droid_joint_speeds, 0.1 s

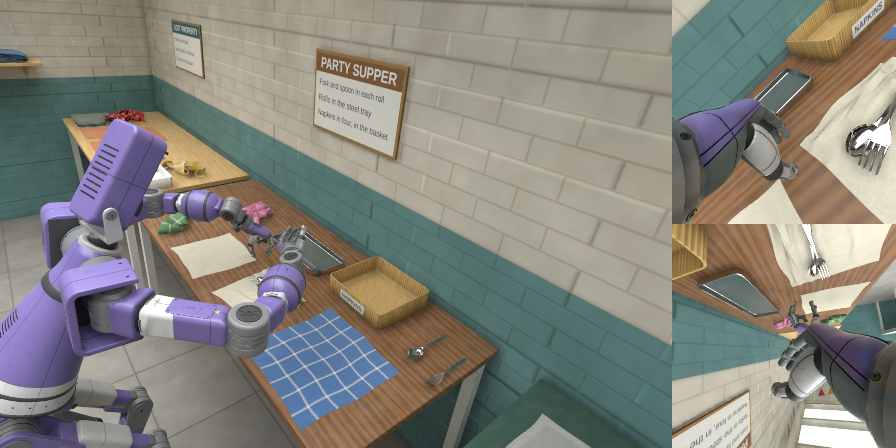R joints 118 49 -89 93 -14 16 -44, 672 -61 271, 73 55 41, -14 70 -70, 28, tips 15 26 124, 21 68 126, 4 69 125, -13 68 122. L joints 113 43 -83 89 62 -60 36, 647 164 72, 0 1 -100, -97 25 0, 42, tips 15 -18 125, 24 -75 125, 6 -75 125, -10 -40 66. Torso joints 340. Base. Camera -7 -1060 937, 57 68 -46, 79 -61 7

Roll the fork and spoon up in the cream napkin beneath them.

[-0.35, 0.01, 0.36, -0.14, 1.33, -0.39, 1.42, 0.71, 0.000, 0.000, 0.000, 0.000, 0.000, 0.000, 0.000, 0.000, 0.000, 0.000, 0.000, 0.000, 0.00, 0.00, 0.00, 0.00, 0.00, 0.00, 0.00, 0.56, 0.000, 0.000, 0.000, 0.000, 0.000, 0.000, 0.000, 0.000, 0.000, 0.000, 0.000, 0.000, 0.000, 0.000, 0.000, 0.00]
